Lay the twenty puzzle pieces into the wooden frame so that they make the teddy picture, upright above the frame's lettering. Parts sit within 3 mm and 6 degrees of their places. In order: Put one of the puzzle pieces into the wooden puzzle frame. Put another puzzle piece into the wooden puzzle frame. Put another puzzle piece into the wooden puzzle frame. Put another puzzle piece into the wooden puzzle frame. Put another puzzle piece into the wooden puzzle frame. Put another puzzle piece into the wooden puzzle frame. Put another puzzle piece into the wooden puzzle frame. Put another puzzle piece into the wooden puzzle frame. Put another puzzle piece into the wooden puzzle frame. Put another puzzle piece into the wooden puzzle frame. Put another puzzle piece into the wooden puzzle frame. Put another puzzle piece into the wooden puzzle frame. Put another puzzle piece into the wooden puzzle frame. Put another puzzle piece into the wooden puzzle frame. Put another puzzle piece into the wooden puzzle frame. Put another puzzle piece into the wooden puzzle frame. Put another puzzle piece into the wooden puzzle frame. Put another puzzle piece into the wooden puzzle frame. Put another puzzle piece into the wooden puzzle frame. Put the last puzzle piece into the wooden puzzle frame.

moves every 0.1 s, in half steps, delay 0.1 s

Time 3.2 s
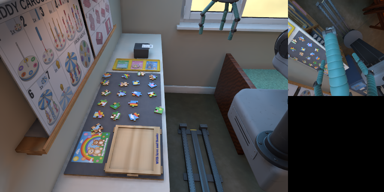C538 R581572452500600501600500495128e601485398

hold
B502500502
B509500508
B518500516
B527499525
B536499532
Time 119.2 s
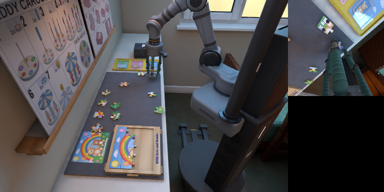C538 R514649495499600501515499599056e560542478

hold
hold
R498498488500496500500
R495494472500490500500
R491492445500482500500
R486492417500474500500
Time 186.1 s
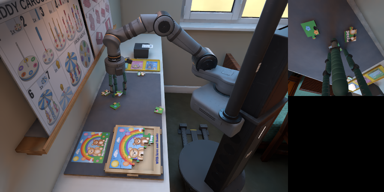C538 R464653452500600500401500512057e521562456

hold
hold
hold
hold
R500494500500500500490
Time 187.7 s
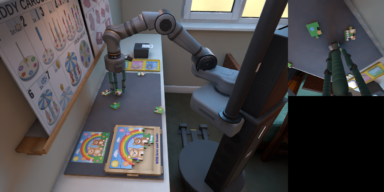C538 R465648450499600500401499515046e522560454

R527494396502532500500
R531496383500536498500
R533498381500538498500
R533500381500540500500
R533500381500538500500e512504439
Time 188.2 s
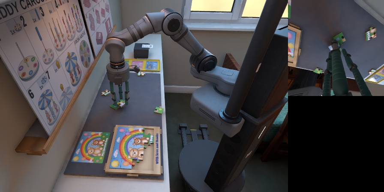C538 R473647422500600501410499544046e526556440

R532500379498538500500
R533500381498540500500
R530500379498540500500
R531500381500538500500
R531500383500538500500
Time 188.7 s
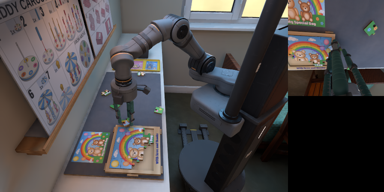C538 R482647389500600500433499574046e529558421

R533500381498538500500
R533502381498538500500
R528500388498536500500
R525500398500534500500
R521502419500526500500
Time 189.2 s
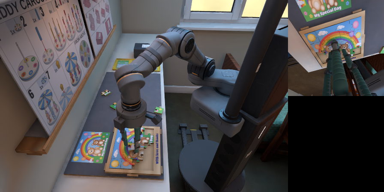C538 R491647357500600500463500593046e530563400

R516506438498518500500
R508508464498512502500
R503508483
R503506493498502500500
hold
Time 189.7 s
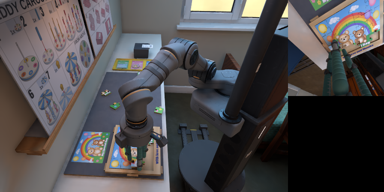C538 R495648343500600500478499598046e531567389

hold
hold
R500502500
R500502500500500498500
R500502500
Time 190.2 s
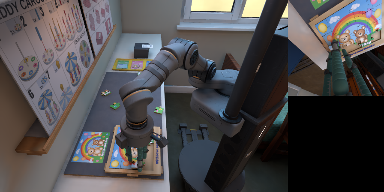C538 R495649343500600500479500598046e531567389

hold
hold
hold
R500502500
R500504500
hold
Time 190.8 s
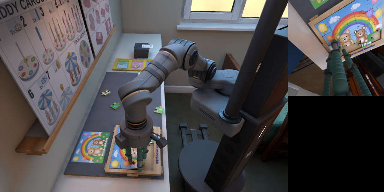C538 R495649343501600500479501598046e531567389

hold
R498504500
R498506500498500502500
R498508500
R498508500500500500510
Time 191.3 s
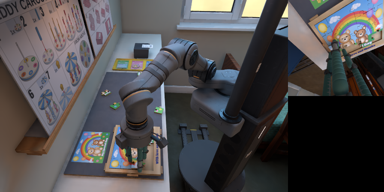C538 R495650343500600499479501598046e531567389

hold
hold
hold
hold
hold
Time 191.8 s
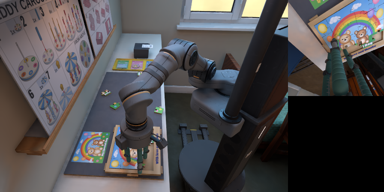C538 R495651343500600499479501598056e531567389

R500496500
R500492502
R496490511500502502500
R490488526501502504500
R480490552501506508500
R470494576504508511500
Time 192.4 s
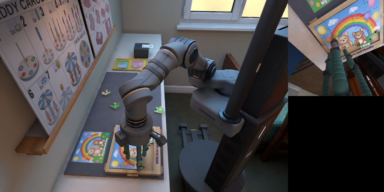C538 R494649345498600500479500598056e531566391

R461496596506510513500
R455496607506512513500
R456496613509514515500
R457496615509512515500
R456496611509512515500
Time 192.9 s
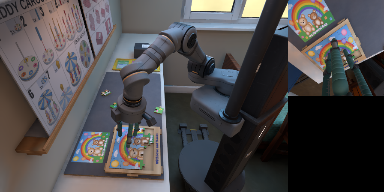C538 R483647371486599505490493599056e533559408

R454496613509512515500
R456498613511512514500e503494554
R456496611511512514500e503502554
R456496611511512514500e500498549
R456496613509514515500e500496549
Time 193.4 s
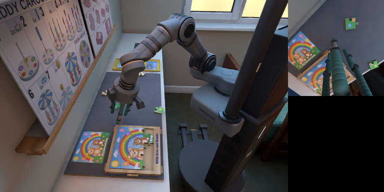C538 R470646402473595515503485599056e534557425

R456498613511514514500
R456498613511512514500
R456498611511512514500
R459498606510512512500
R465502591510510510500
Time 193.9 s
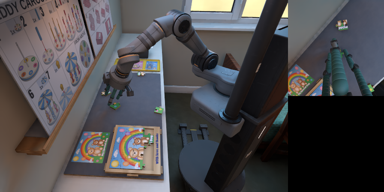C538 R458646432463589527517478596056e533557437

R470504574508508511500
R480508552505506507500
R489510530
R494510513502502502500
R498506502502500502500
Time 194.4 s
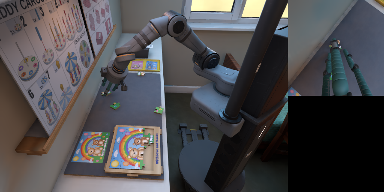C538 R451647450459585534525474593056e530559444

R500502498
hold
hold
R498504500
R498508502500500502500
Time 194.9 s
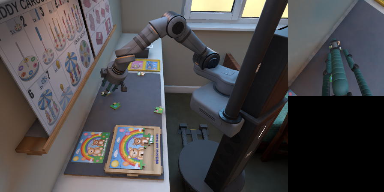C538 R450648451459584535526473593056e530560444

R497510505
R497510505
R494508503
R496506503500500500485
R498504500
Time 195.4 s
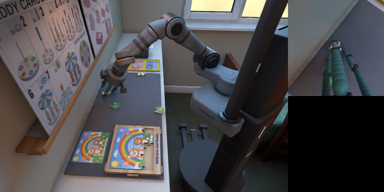C538 R449651452458584535526473593056e529561444

hold
R500502500
hold
hold
R510500500500500500490
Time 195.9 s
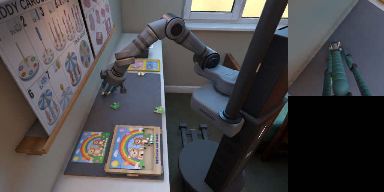C538 R449651452458584535526474593047e529562444

R524500500
R538500498
R548500498
R550500498
R550500498
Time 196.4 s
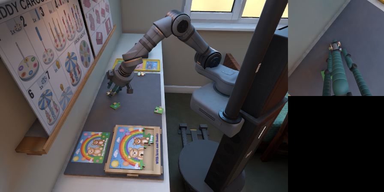C538 R458651451457583535526474593046e535559445

R542500497
R530500499
R516500499
R506500499500500498511
R502500500
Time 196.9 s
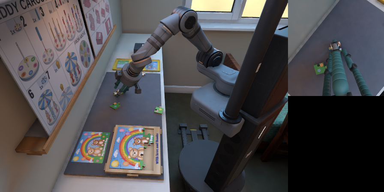C538 R467651451458584535526474593046e541555446

hold
hold
hold
hold
R500490500
R500482500
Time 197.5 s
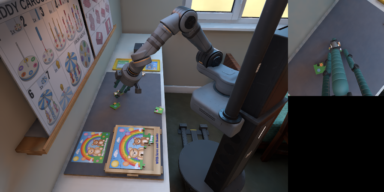C538 R467651451458584535525474593058e541555446

R500476500
R500478500
R498484500495490495500
R496494501492480487500
R494500503488468480500
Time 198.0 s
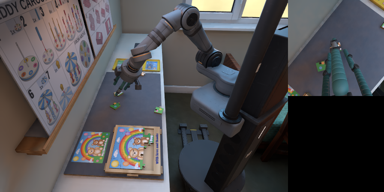C538 R467645451458585533522474594057e543552448

R492504501483458474500
R492506503482454468500
R490506504486452468500
R490508502488450467500
R494508501490450467500
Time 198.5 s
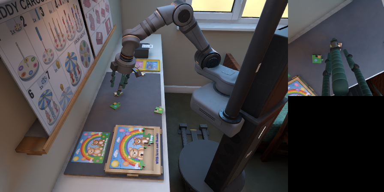C538 R465646452474596509481486597057e537552456

R496510503495458470500
R496512503498466476500
R496514503499476484500
R499514504500486490500
R500510502501494496500
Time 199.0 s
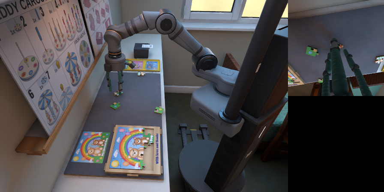C538 R463649453498600499447500585057e522561457

R500506500
R500504500
hold
hold
hold
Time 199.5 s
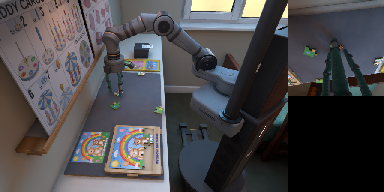C538 R463651453500600500445500583058e521563456

R502504500
R502510500
R500510500
R500508500
hold
hold
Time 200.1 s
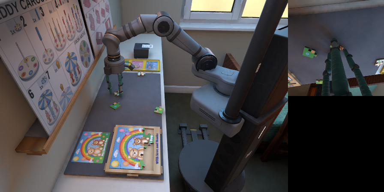C538 R464653453500600500444500583057e521563456

hold
R500500500500500500483
hold
hold
hold
hold
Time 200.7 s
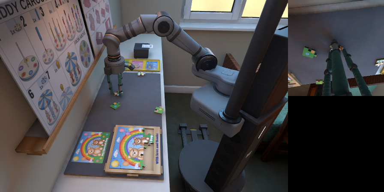C538 R464653453499600500444500583047e521563456

hold
hold
R500500500500500500490
R500496500
R500490500
R500486500
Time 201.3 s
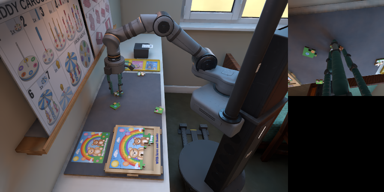C538 R464652453499600500444500583046e521563456

R500482500
R500484500
hold
hold
hold
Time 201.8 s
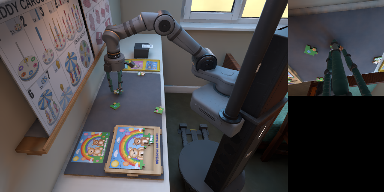C538 R464649453499600500444500583046e521562456

R504496489500498500500
R510492474500494500500
R524490447500490500500
R535490421500484500500
R542492402500480500500
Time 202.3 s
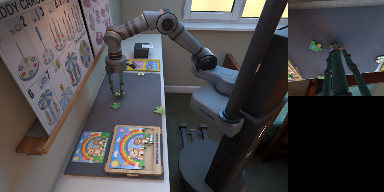C538 R467648445499600500440500580046e524559453

R546496391500478498500
R550500386500476498500
R550500386500476498500
R549498384500476500500
R549500384500476500500
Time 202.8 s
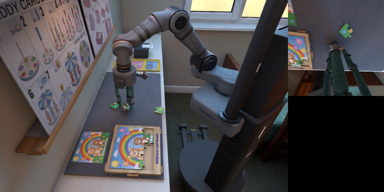C538 R481647415499600500424500565046e531554439

R550500386500476498500
R550500386500478498500
R548500386498478500500e514508441
R548500388498476500500e514512441
R547500395498478500500
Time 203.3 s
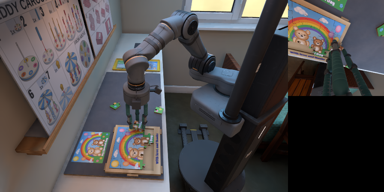C538 R495647383499600500411499547046e536553422

R540502402500480500500
R533504419500484500500
R525506443500488498500
R515506467498492498500
R506508485
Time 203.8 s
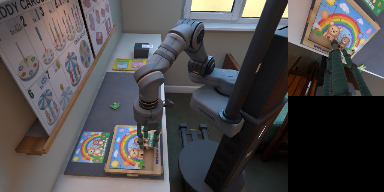C538 R504648362500600501405500532046e539556407

R501508494
hold
R500502500
hold
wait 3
R500502500500500498500
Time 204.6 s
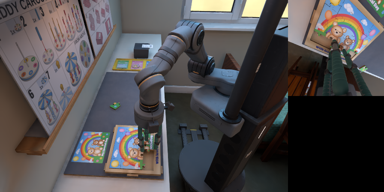C538 R505649361500600500405500532046e539557406

hold
hold
hold
R500504500
R500506500
hold
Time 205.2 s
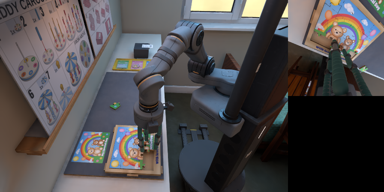C538 R505650360501600500405501532046e538558405

hold
hold
R500502500
R500504500500500500510
R500504500500500500508
hold
